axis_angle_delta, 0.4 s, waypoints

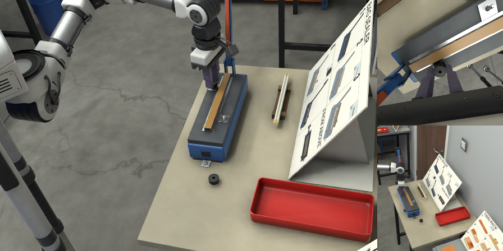R 694 -99 98, -1 0 -100, -87 -49 0, 26. Base. Camera 224 -1037 941, 27 67 -69, 86 -48 -14

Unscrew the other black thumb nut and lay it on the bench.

position: 0.0 0.0 0.2; rotation: 0.01 -0.01 1.00 51.8; gripper: 1.6
base: 0.0 0.0 0.0
